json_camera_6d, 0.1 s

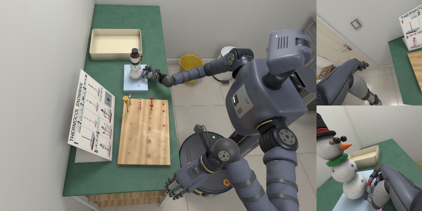R -110 -216 1363, -89 16 43, 6 -89 46, 1, tips 16 34 106, 19 56 108, 6 44 68, -10 41 60, -21 40 55. L 83 263 721, -7 54 84, 87 -37 31, 96, tips 15 12 123, 21 -106 124, 4 -106 125, -13 -107 122, -28 -104 102. Base. Camera 1090, 7 -54 -84
{"right": {"position": [-0.110, -0.216, 1.363], "rotation": [-0.455, -0.433, -0.779, 0.062, -0.887, 0.457], "gripper": 0.001, "thumb": [0.016, 0.034, 0.106], "index": [0.019, 0.056, 0.108], "middle": [0.006, 0.044, 0.068], "ring": [-0.010, 0.041, 0.060], "little": [-0.021, 0.040, 0.055]}, "left": {"position": [0.083, 0.263, 0.721], "rotation": [-0.480, -0.758, 0.442, 0.874, -0.371, 0.314], "gripper": 0.096, "thumb": [0.015, 0.012, 0.123], "index": [0.021, -0.106, 0.124], "middle": [0.004, -0.106, 0.125], "ring": [-0.013, -0.107, 0.122], "little": [-0.028, -0.104, 0.102]}, "base": [0.000, 0.000, 0.000]}

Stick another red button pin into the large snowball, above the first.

{"right": {"position": [-0.111, -0.214, 1.364], "rotation": [-0.455, -0.433, -0.778, 0.063, -0.887, 0.457], "gripper": 0.001, "thumb": [0.017, 0.036, 0.105], "index": [0.020, 0.053, 0.106], "middle": [0.006, 0.044, 0.068], "ring": [-0.010, 0.041, 0.061], "little": [-0.021, 0.040, 0.055]}, "left": {"position": [0.083, 0.263, 0.721], "rotation": [-0.480, -0.758, 0.442, 0.874, -0.371, 0.314], "gripper": 0.096, "thumb": [0.015, 0.012, 0.123], "index": [0.021, -0.106, 0.124], "middle": [0.004, -0.106, 0.125], "ring": [-0.013, -0.107, 0.122], "little": [-0.028, -0.104, 0.102]}, "base": [0.000, 0.000, 0.000]}
